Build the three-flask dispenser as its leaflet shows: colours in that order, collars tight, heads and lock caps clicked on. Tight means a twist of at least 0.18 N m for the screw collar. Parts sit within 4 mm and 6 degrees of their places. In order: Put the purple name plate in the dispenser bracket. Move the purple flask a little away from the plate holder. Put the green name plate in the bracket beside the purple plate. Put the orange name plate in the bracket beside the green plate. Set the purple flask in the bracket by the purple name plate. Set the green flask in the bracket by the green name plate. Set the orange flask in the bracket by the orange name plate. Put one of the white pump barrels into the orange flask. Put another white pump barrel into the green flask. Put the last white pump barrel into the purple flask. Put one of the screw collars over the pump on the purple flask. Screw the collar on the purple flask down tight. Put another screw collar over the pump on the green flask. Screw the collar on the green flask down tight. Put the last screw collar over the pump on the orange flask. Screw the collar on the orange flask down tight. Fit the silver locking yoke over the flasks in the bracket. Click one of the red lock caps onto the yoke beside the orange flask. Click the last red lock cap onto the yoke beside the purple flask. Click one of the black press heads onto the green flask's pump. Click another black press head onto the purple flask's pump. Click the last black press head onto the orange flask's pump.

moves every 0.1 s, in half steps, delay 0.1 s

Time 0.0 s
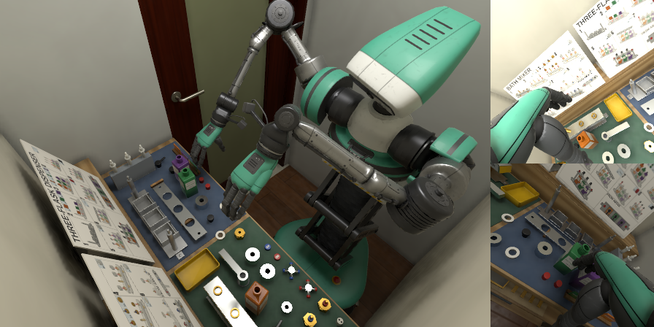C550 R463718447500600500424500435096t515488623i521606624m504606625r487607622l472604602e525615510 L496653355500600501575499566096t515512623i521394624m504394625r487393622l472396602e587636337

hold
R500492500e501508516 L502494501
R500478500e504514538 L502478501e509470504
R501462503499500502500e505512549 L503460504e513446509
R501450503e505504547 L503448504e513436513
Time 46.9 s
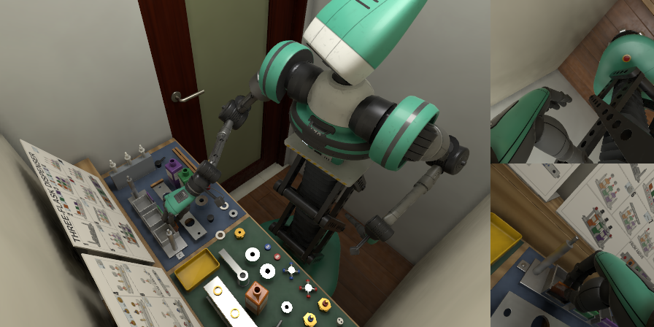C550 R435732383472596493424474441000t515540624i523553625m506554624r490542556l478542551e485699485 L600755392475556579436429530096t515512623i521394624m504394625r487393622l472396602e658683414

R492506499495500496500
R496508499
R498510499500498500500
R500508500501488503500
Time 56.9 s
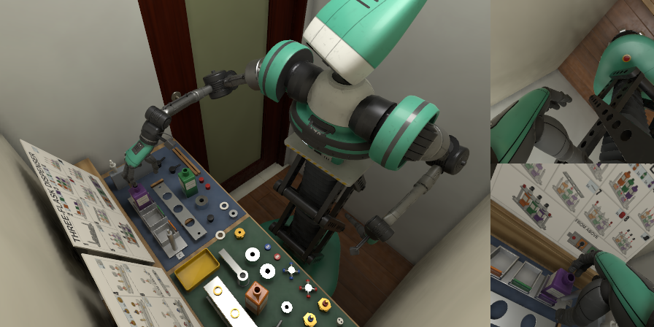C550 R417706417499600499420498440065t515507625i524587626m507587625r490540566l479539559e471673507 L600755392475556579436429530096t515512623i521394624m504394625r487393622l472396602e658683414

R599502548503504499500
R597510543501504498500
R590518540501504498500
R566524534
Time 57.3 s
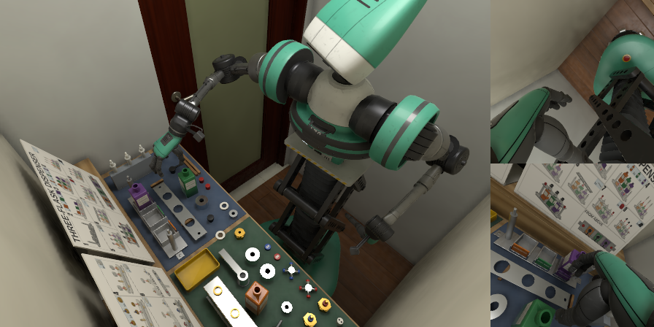C550 R435708425499600499418499443065t515507625i524587626m507587625r490541566l478539560e481669521 L600755392475556579436429530096t515512623i521394624m504394625r487393622l472396602e658683414

R543526523503502499500
R520518510
R506508502
hold
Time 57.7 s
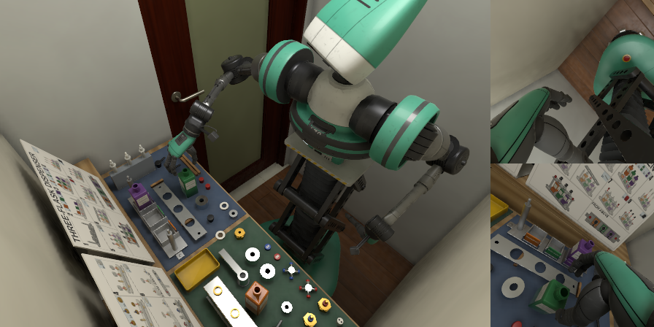C550 R441711428499600500418499443065t515507625i524587626m507587625r490541566l478539560e486672523 L600755392475556579436429530096t515512623i521394624m504394625r487393622l472396602e658683414

hold
hold
hold
R499518502
R497538501
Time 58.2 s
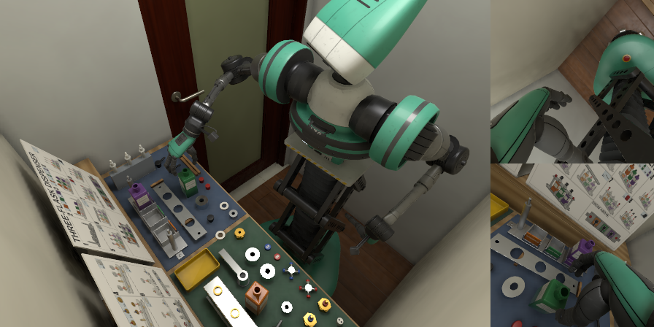C550 R441713428499600500418500443065t515507625i524587626m507587625r490541566l478539560e487673523 L601755392475556579436429530096t515512623i521394624m504394625r487393622l472396602e658683414

R500550500
R500548500t500501500i500498500m500497500
R500544500t500503500i500496500m500495500
R499538502i500496500m500495500
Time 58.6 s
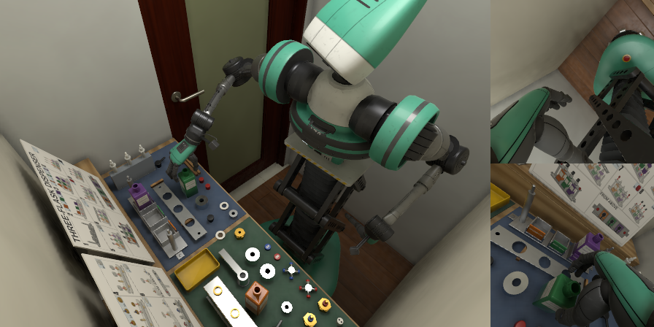C550 R440723428499600501418500443062t515507625i524585626m506584625r490541566l478539560e489675523 L600755392475556579436429530096t515512623i521394624m504394625r487393622l472396602e658683414

R500522500i500495500m500495500
Rt500503500i500495500m500495500
Ri500495500m500495500
Rt500503500i500495500m500495500
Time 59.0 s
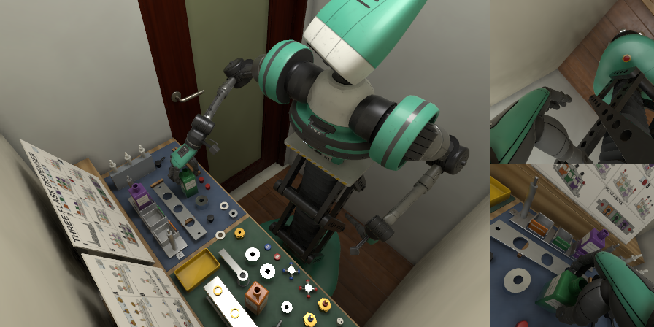C550 R440726428499600501418500443053t515511625i524579626m506578625r490541566l478539560e489676523 L600755392475556579436429530096t515512623i521394624m504394625r487393622l472396602e658683414

Rt500503500i500495500m500495500
Rt499504500i500494500m500495500
Rt500499500i500494500m499500500
Rt500504499i499498499m500498499
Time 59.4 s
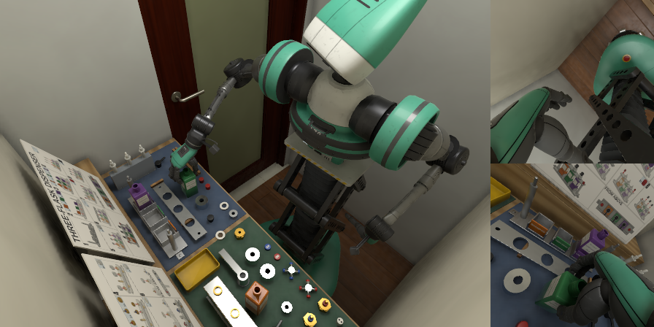C550 R440726428499600501418500443048t515511625i524574626m506574626r490541566l478539560e489676523 L600755392475556579436429530096t515512623i521394624m504394625r487393622l472396602e658683414

Rt501513498i499496499m500495498r500500498l501500498
R500500500501502498500t502523496i499492498m500491497r500500497
Rt501523496i499490498m500490497l501500497
Rt501523496i499488498m500488497r500500497
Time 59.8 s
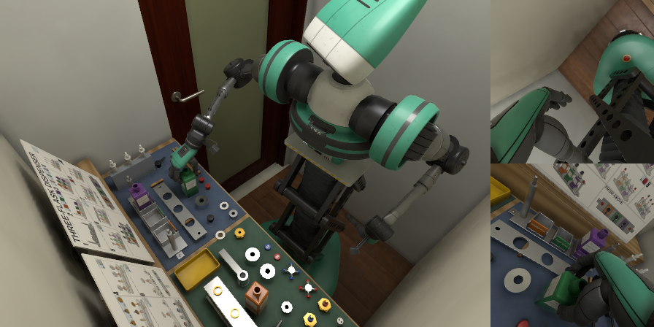C550 R441726428500600501417501444045t516514624i524574625m506574625r490540564l479539558e489676523 L600755392475556579436429530096t515512623i521394624m504394625r487393622l472396602e658683414

Ri499487498r500500497l501500497
Rm499488497
Ri499488498r500500497l500500498
R498496499l500500498
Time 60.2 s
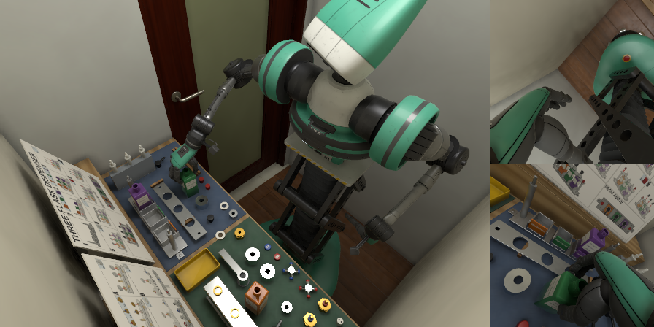C550 R441726428500600501417501444045t515514624i524573626m506573625r491540560l479539554e489676523 L600755392475556579436429530096t515512623i521394624m504394625r487393622l472396602e658683414

R497478497e489488502
R491456490r499501497l500501498
R477444470500496500500
R460442448
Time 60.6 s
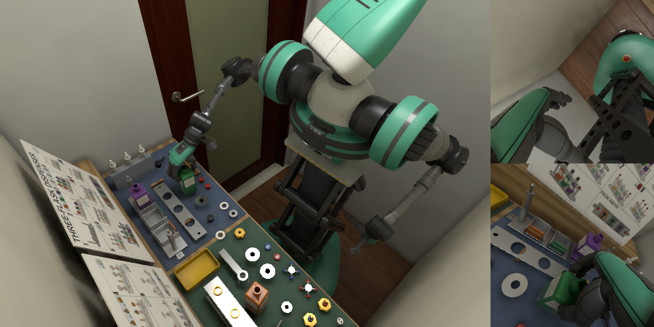C550 R437717424500600501418500443045t515514624i524573626m506573625r490541557l479540552e484673521 L601755392475556579436429530096t515512623i521394624m504394625r487393622l472396602e658683414

R447450435500496500500t502523496r500501499l500501499
R442460431500494500500
R441468424498492499500
R440474420497492501500r500501499l500501499
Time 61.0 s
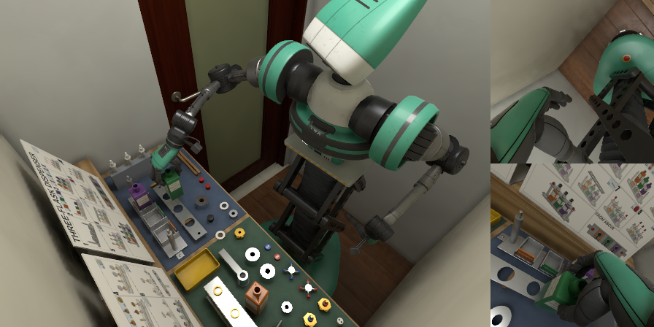C550 R426710411501600501420501440045t516514624i524573626m506573625r490542557l478541551e472676505 L600755392475556579436430530096t515512623i521394624m504394625r487393622l472396602e658683414

R442484421497494501500
R445492426499496502500
R456504441499496502500
R470514461
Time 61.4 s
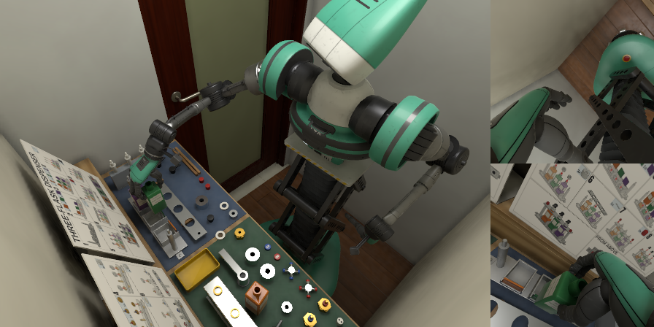C550 R415709395501600502423502436045t516514624i524573626m506573625r490542556l478542551e467680486 L600755392475556579436429530096t515512623i521394624m504394625r487393622l472396602e658683414

R484514481
hold
hold
hold
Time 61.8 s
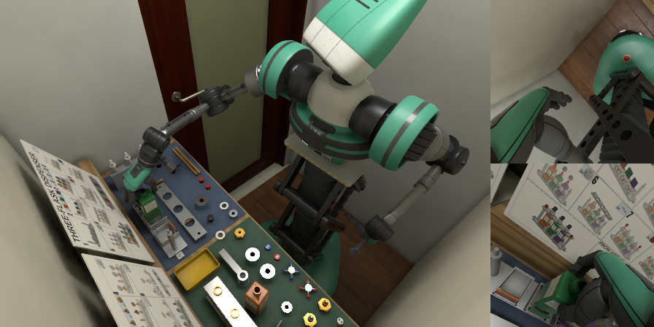C550 R413711393500600501423501436045t516514624i524573626m506573625r490542556l478542551e467681483 L600755392475556579436429530096t515512623i521394624m504394625r487393622l472396602e658683414

R500512500499500502500
R499524497499500504500
R499526497
R500522500
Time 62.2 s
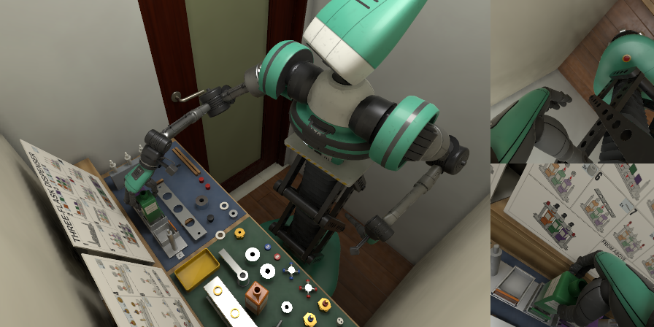C550 R413714393499600501423499436045t516514624i524573626m506573625r490542556l478542551e468683484 L600755392475556579436429530096t515512623i521394624m504394625r487393622l472396602e658683414

R500522500
R500524500
R500526500
R500526500
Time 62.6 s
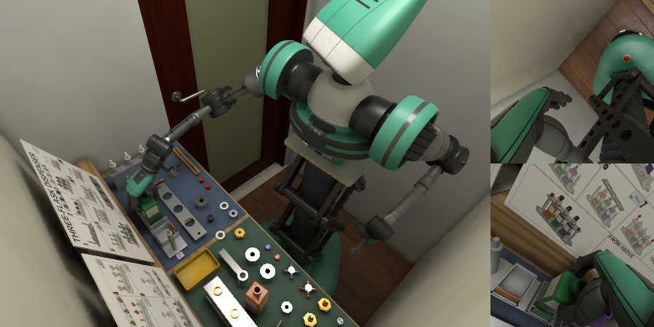C550 R413720393499600500423499436045t516514624i524573626m506573625r490542556l478542551e469684484 L600755392475556579436429530096t515512623i521394624m504394625r487393622l472396602e658683414

R500522500
R500514500
R500508500
hold
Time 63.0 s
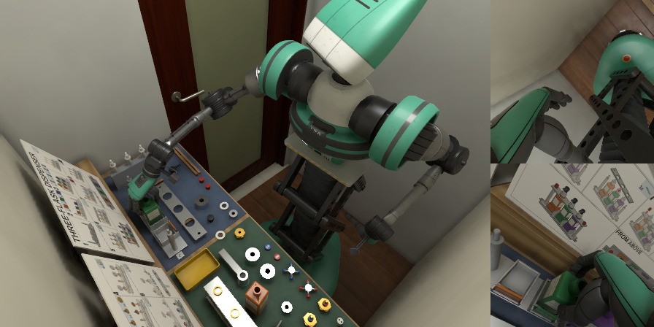C550 R412723393499600501423499436045t516514624i524573626m506573625r490542556l478542551e470685484 L600755392475556579436429530096t515512623i521394624m504394625r487393622l472396602e658683414

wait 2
R502498501500498500500t501512499i499494499m500494499
Rt501500500i500499500m500499500
Rt500499500i500501500m500501500
Rt500499500i500502500m500502500
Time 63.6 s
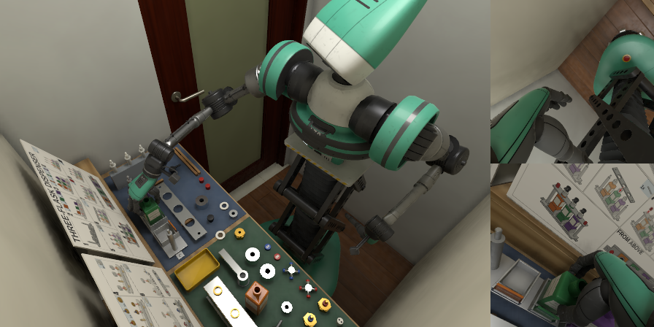C550 R413723393499600501424499435047t516512624i524574626m506574625r490542556l478542551e470685484 L600755392475556579436429530096t515512623i521394624m504394625r487393622l472396602e658683414

R500498500t500499500i500503500m500503500
R500494500t500498500i500503500m500503500
R500474500t499493500i500510500m500509500r500500503l500498503
R500456500t499495500m500509500r500499503
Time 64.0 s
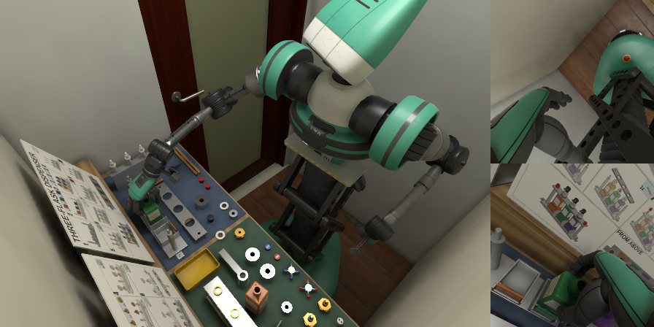C550 R413722393499600501424499435052t516510624i524577626m506577626r490542556l478542551e469684484 L600755392475556579436429530096t515512623i521394624m504394625r487393622l472396602e658683414

R500446500t499498500r500498507l501498506
R503444497i500503500m500504500r500500504l501500504
R521454484r500499503l501500503
R542468467r500500502l500500502
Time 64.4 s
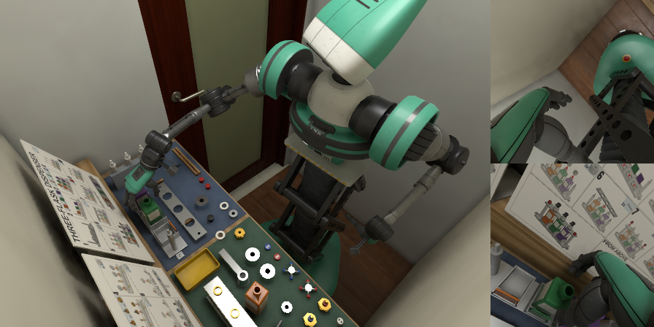C550 R413711392498600500424499436065t515507624i524586626m506586626r490541562l479540556e467682483 L600755392475556579436429530096t515512623i521394624m504394625r487393622l472396602e658683414

R567484448500498500500
R582492437500496500500r500500502l500500502
R585498434500494500500r500500502
R585500434500494500500
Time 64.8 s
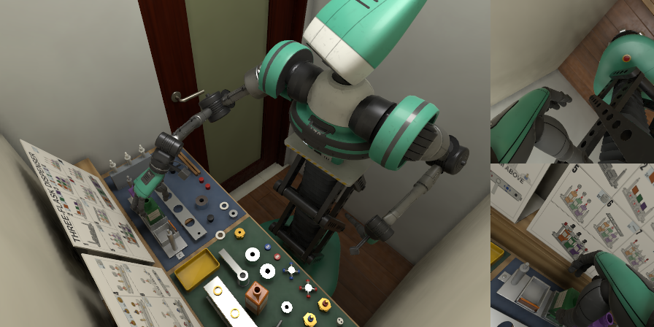C550 R428708381498600500425499434065t515507624i524586626m506587626r490541564l478540558e468685475 L600755392475556579436429530096t515512623i521394624m504394625r487393622l472396602e658683414

R585502434500494500500l501499501
R587502434501492498500
R586502436501492498500
R586502436500494500500r500500501
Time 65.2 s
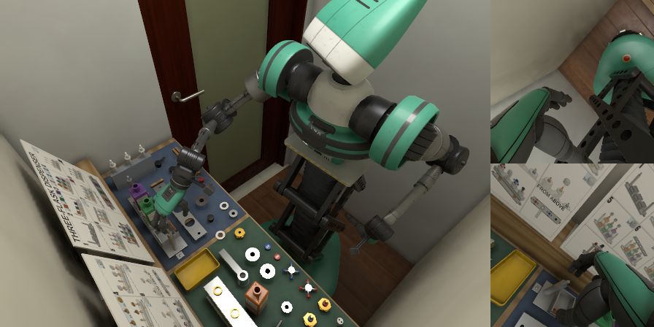C550 R446708366499600500428499430065t515507624i524586626m506587626r490541565l479539560e472689462 L600755392475556579436430530096t515512623i521394624m504394625r487393622l472396602e658683414

R585502434500494500500
R585504434500492500500
R585504434500492500500e525500439
R587504434500492500500e528498438
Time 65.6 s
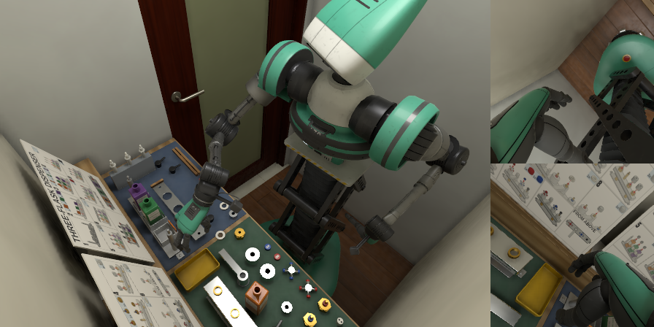C550 R464709352498600501432499427065t515507624i524586626m506587626r490541566l479539560e477690448 L600755392475556579436429530096t515512623i521394624m504394625r487393622l472396602e658683414

R586504436500494500500e532496437
R586506436498494499500
R585504434498494499500
R585506434500494500500
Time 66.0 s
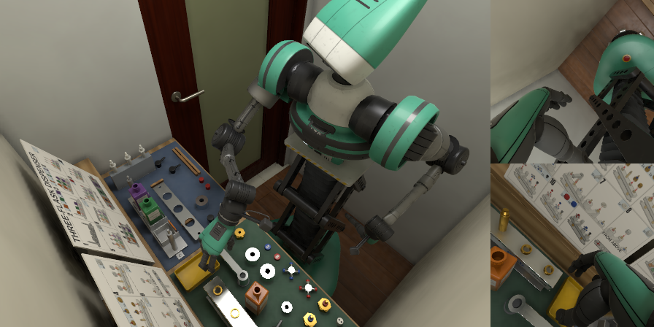C550 R483710338498600500436499424065t515507624i524586626m506587626r490541566l479539560e485689434 L600755392475556579436429530096t515512623i521394624m504394625r487393622l472396602e658683414

R584504435500494500500e542482439
R580504440e527468444
R563502453498498499500e513464454
R544502467498498499500e506468468
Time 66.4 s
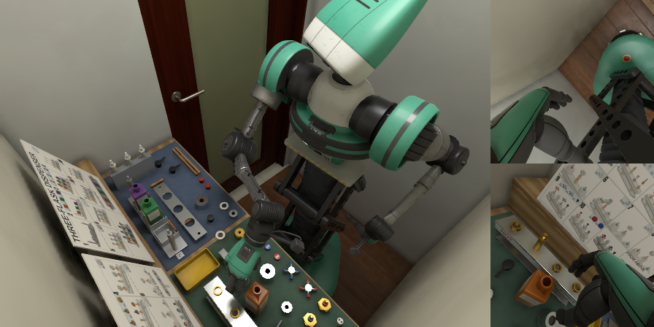C550 R501711323498600500438499421065t515507624i524586626m506587626r490541566l479539560e492683422 L601755392475556579436429530096t515512623i521394624m504394625r487393622l472396602e658683414

R523502485
R506498496
hold
hold
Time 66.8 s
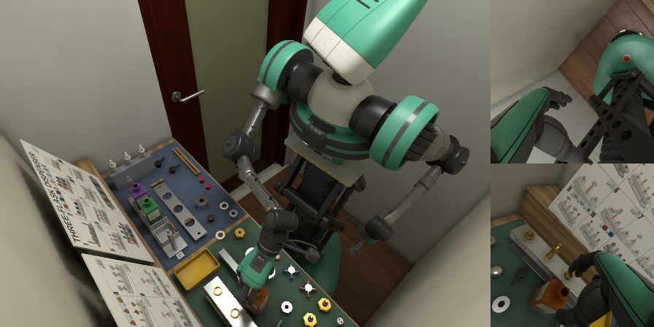C550 R504711321498600500439499421065t515507624i524586626m506587626r490541566l479539560e492681420 L600755392475556579436429530096t515512623i521394624m504394625r487393622l472396602e658683414

R500518500e492496504
R500538500e485494505
R497548501e485494505
R499548502501500498500t500503500m500497500e487496506
